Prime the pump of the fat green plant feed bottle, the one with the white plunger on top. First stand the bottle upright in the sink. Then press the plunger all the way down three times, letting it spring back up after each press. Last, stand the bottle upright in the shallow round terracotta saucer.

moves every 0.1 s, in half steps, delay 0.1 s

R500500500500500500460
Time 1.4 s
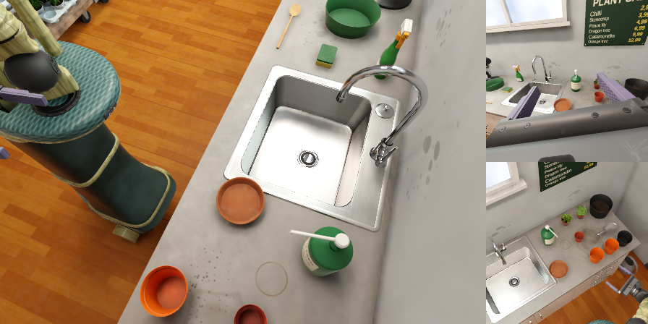C562 R410601320599508490491484402110e360543384

R512504498500500502460
R529510494503502504460
R551518488503504504477
R568524484505506505500
R582528480505508509500
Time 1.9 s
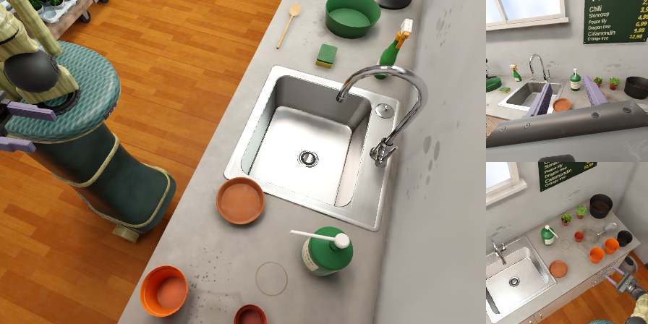C562 R418604319599510488490485402060e361543383

R592532476506510511500
R597534475506510511500
R601536475507510509500
R600536477507510509500
R600536477506510511500
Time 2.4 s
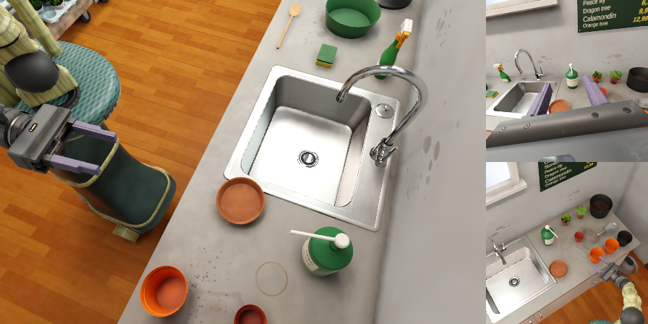C562 R444613313596520481483490402060e369544377

R600534477506510511500
R599534475508510511500
R599536475507510509500
R599536475505510509500
R600534477506508511500
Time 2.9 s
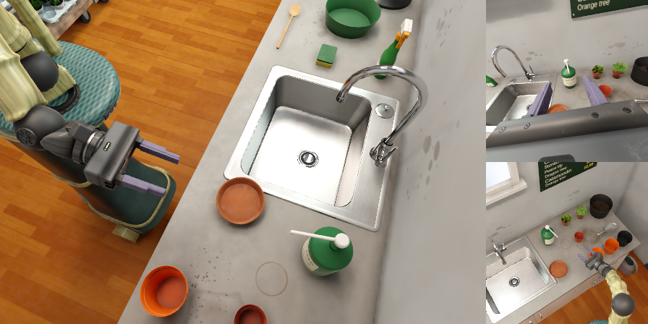C562 R471623307592531475476494403060e383548368

R600534477508508511500
R597534475507510509500
R597534475505510509500
R599534475506510511500
R599534475506510511500
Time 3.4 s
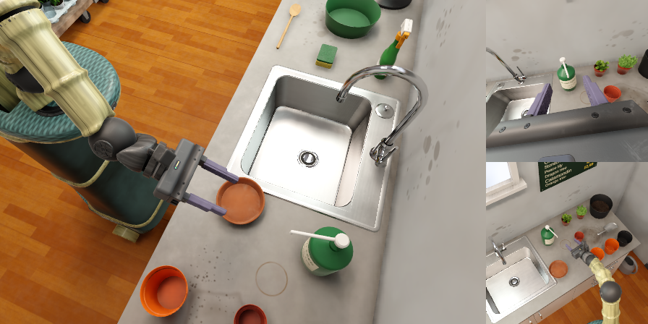C562 R495632301587541471469497405060e402556361

R599534475505510509500
R597534475505510509500
R598534477505508509500
R595534476505508509500
R589530475505508509500
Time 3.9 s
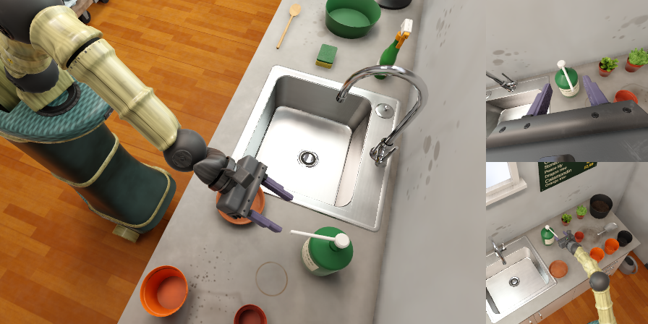C562 R524643295579552466461499408060e419570352

R583526474505510507500
R567520476505508505500
R550516484503506506500
R531508489
R515502494
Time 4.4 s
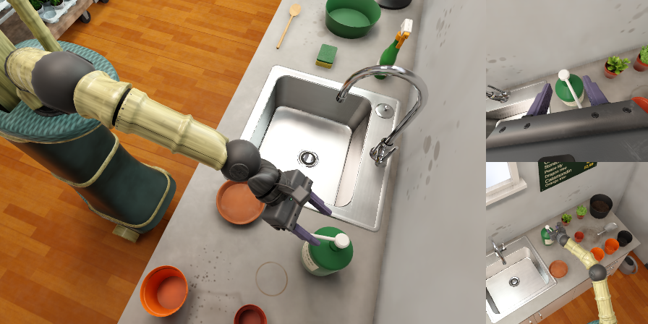C562 R543649291572559464455500411060e427591336

hold
hold
R498498500
R502500502
hold
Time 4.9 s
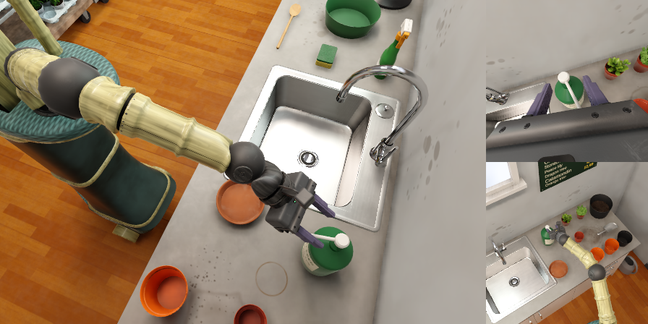C562 R544650290572558463455500411060e429594335

R504506501
R512518500
R524532498
R534542495500498500500
R535542491
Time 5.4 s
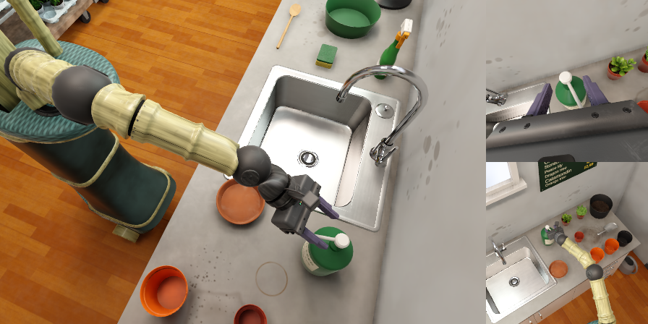C562 R547653290572559464455500411060e431598335

R534534485
R532526485
R527522488
R519514491
hold
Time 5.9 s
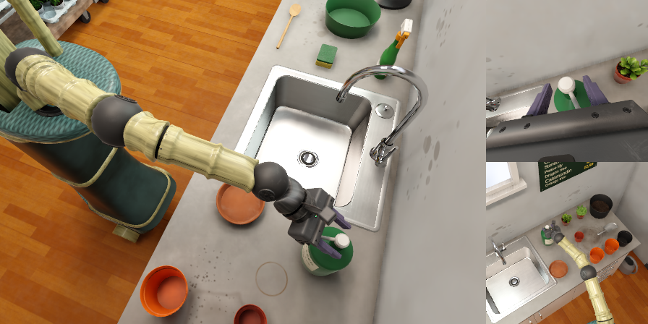C562 R556663287573559464456500410060e439617334

hold
R496496501
R502502498500500500460
R501502496500500500460
R500498498500500500460
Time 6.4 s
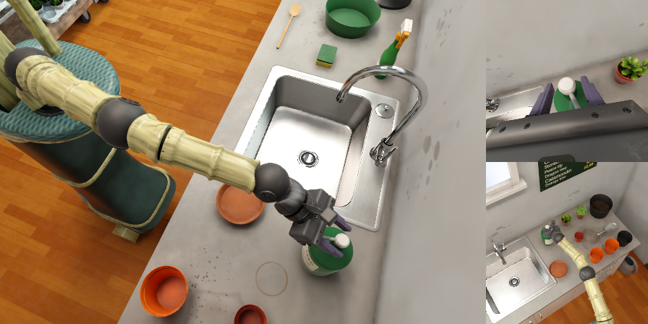C562 R557664287573559464456500410041e440620335

R498496500500500500469
hold
hold
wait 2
R498480502
R499462506500498500500
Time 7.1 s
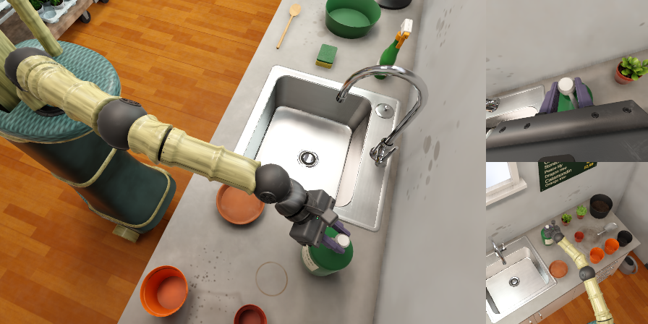C562 R557664287573559465456500410030e440620335

R496434525500492498500
R491422548499486496500
R481434580499478496500e461410494
R478462600498472498500e457414496
R480486610500468500500e463432497
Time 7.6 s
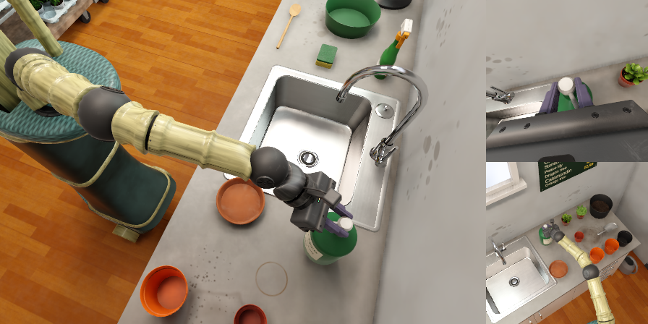C562 R555651296576559472466500406030e435607334

R482494614500466500500e469452494
R478494614500468498500
R478492612498468498500
R478492612498466498500
R478494610500466498500
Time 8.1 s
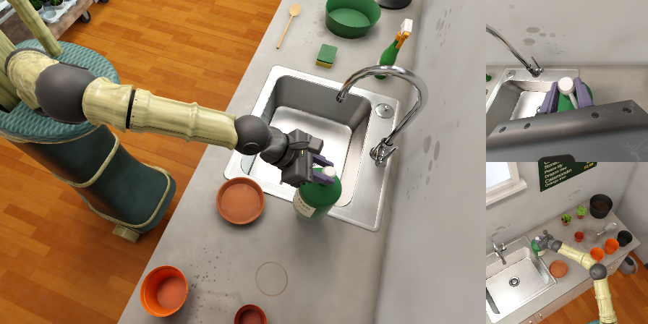C562 R550651326580559496495500400030e427594333

R478494610500466498500
R478492610500468498500
R478494612500468498500
R475496615502466498500
R475506607502468498500
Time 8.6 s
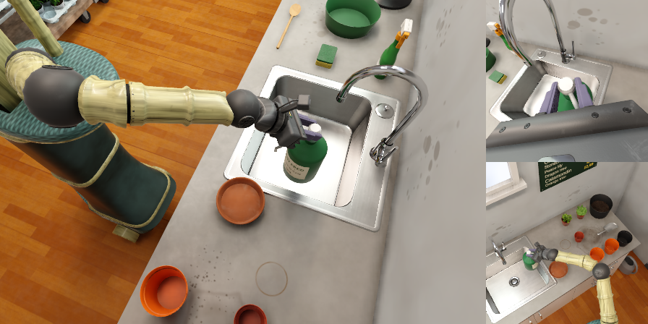C562 R545651356578560520525500403030e424594330

R479524592500470498500
R482548582500474498500
R482566571502478498500e526540500
R487582548502486500500
R492592527500492500500
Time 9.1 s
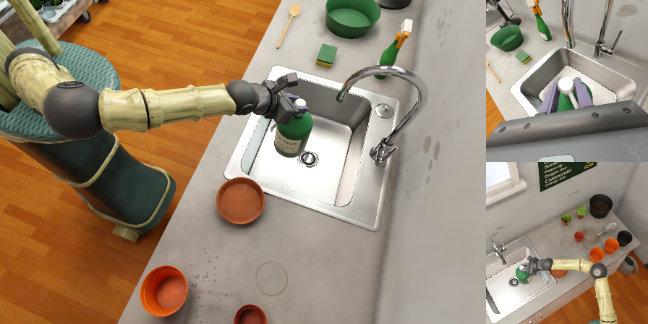C562 R540662381570559540549500413030e428602329

R494596511
R495594505
R494590501
R494580499
R494558501
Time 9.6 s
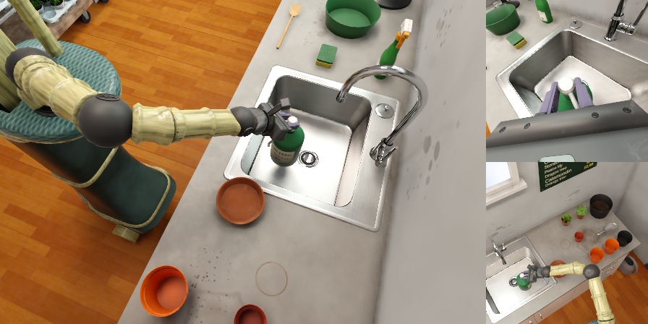C562 R539687384569559542552500415030e436613332

R497536505
R498510502
R496498501
hold
hold
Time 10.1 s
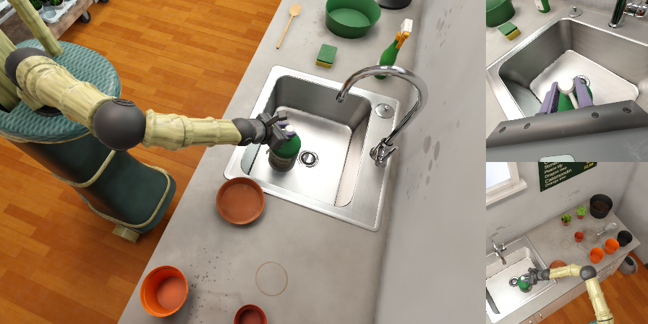C562 R539700384569559542552500415030e439619333

R498492500502498498500
hold
R497498494
R495510497
R494518503
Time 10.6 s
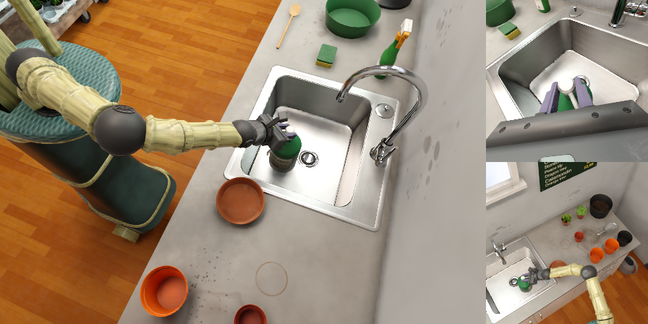C562 R539701384568559543553500415030e439621332

R494516503
R497516496
R499514492
R497506496
hold
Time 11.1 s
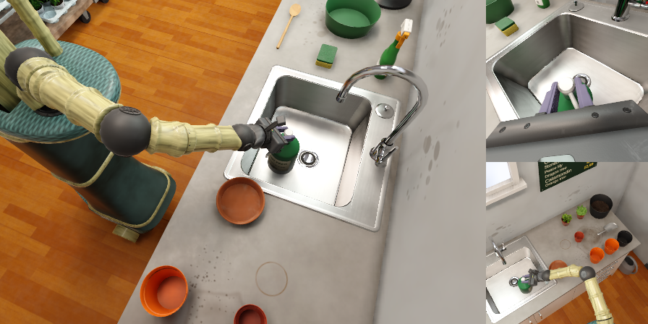C562 R539705385569558543553500415030e440624333

hold
hold
hold
R498510498498500500521
hold
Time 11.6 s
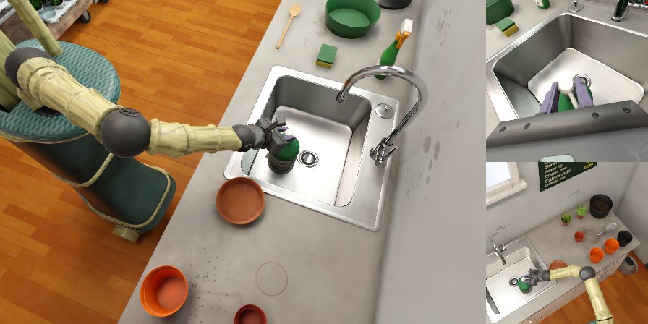C562 R539706385569558544553500415030e440625332

hold
hold
R499494504
R497478505
R490468503500506502500e502442524
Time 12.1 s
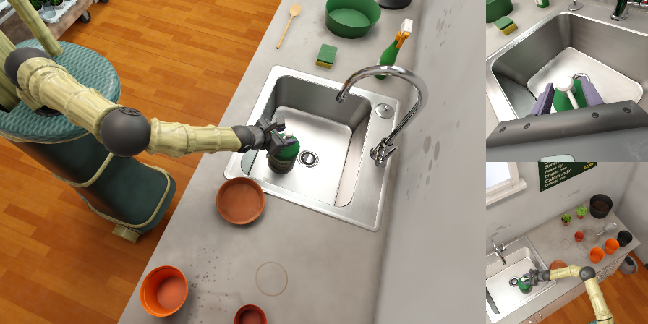C562 R539706384569558543553500415051e440625333

R482462501499516504500
R480466499498524502460
R479476497498532502460
R478488491499536504460
R479490493499536504470e515440613
